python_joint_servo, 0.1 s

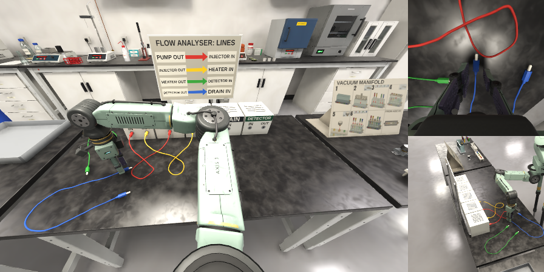R joints -7 104 -84 98 104 -93 153, 500 435 826, 1 2 -100, -72 -69 -2, 30. Torso joints 531. Base. Head 14 39. Camera 239 21 1271, 75 18 -63, 24 -97 0
arm.servo_j([-0.123, 1.814, -1.466, 1.717, 1.812, -1.623, 2.664])
arm.gripper.move(0.030)
torso.move(0.531)
base.move(0.000, 0.000, 0.000)
head.move(0.240, 0.681)

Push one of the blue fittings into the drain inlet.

arm.servo_j([-0.137, 1.809, -1.499, 1.704, 1.811, -1.608, 2.663])
